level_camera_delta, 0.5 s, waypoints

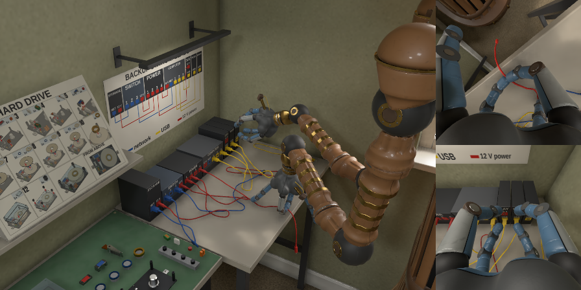R 104 842 1660, -76 45 47, 64 63 44, 42, tips 0 -31 179, 31 0 179, 0 31 179, -31 0 179. L 252 1004 1282, -2 100 1, -47 0 -89, 0, tips 0 6 162, 121 0 175, 1 -7 163, -131 0 170. Base. Camera 1011, 0 49 87, 100 0 0

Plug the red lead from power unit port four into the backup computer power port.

R500500500500500500501t500500500i500500500m500500500r500500500 L483441512507500512500t500485487i496500501m499524479r502500501 B500500500
